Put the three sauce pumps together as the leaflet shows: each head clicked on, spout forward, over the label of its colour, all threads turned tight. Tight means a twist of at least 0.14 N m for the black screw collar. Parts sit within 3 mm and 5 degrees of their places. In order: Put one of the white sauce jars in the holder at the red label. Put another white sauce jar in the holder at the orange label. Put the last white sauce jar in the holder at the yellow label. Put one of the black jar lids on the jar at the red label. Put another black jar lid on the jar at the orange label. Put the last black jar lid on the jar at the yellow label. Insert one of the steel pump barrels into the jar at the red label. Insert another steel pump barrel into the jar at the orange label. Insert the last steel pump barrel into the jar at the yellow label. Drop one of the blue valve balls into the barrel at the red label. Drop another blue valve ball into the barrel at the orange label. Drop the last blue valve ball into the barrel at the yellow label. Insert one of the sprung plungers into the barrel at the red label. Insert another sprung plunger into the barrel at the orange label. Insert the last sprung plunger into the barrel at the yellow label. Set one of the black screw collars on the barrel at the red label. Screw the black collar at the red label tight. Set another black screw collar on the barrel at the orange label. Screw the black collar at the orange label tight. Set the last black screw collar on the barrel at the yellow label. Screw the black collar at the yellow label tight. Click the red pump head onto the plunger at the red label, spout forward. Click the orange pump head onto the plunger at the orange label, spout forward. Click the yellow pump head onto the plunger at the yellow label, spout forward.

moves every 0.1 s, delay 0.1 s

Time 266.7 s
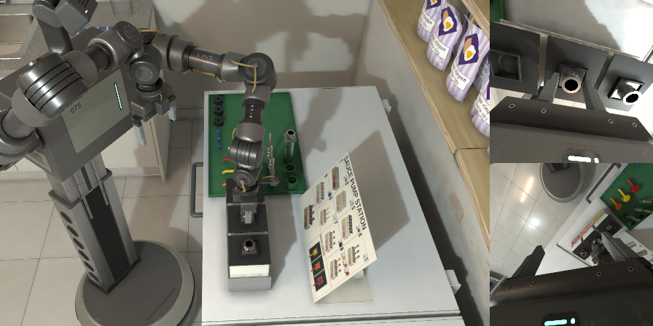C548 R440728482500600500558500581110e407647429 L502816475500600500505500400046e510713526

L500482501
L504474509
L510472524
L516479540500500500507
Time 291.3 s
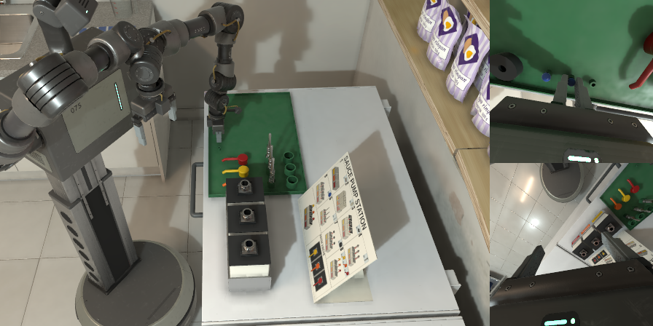C548 R440728482500600500558500581110e407647429 L473856603500600500505500400015e483730631

hold
hold
hold
L501488497
L504476492
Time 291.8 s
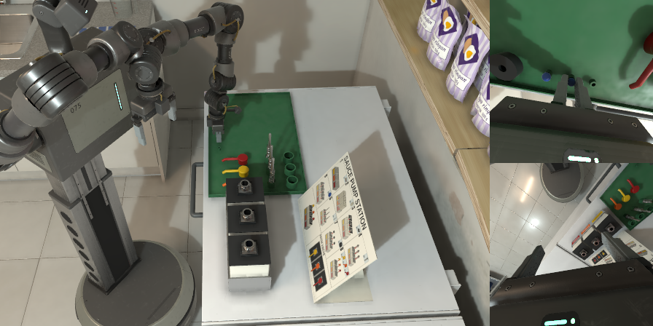C548 R440728482500600500558500581110e407647429 L473856603500600500505500400015e483730631

L511469478
L518469464
L523471455
L525473452
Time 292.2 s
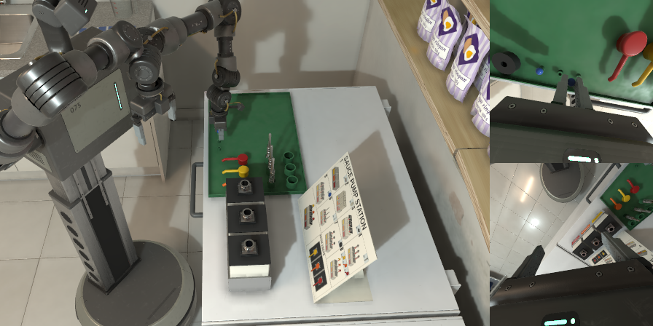C548 R440728483500600500558500581110e407647429 L477845594501600500505500400015e482725633

L523475450
L520476451
L517476450
L514476449
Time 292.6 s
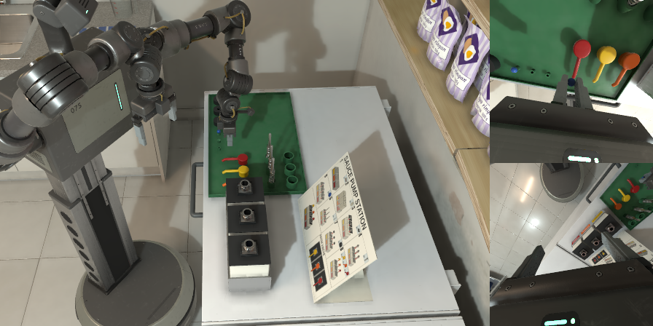C548 R440728482500600500558500581110e407647429 L486834574500600500505500400015e491727624

L511476448
L509476447
L509476447
L508476448e527488445
